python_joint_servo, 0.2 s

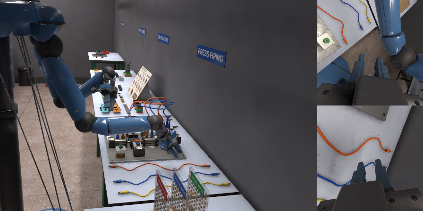R joints 19 18 80 13 -62 -128, 657 -373 896, 61 -1 -79, 76 29 58, 24. L joints -29 12 118 50 -105 6, 367 -135 1087, -19 -74 -65, -67 -39 63, 24. Torso joints 737. Base. Camera -52 -1560 1559, 42 86 -29, 90 -42 7
right.servo_j([0.337, 0.316, 1.388, 0.218, -1.082, -2.236])
right.gripper.move(0.024)
left.servo_j([-0.512, 0.209, 2.066, 0.868, -1.840, 0.112])
left.gripper.move(0.024)
torso.move(0.737)
base.move(0.000, 0.000, 0.000)

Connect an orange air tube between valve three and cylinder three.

right.servo_j([0.338, 0.316, 1.388, 0.219, -1.082, -2.236])
base.move(-0.004, -0.048, 0.062)
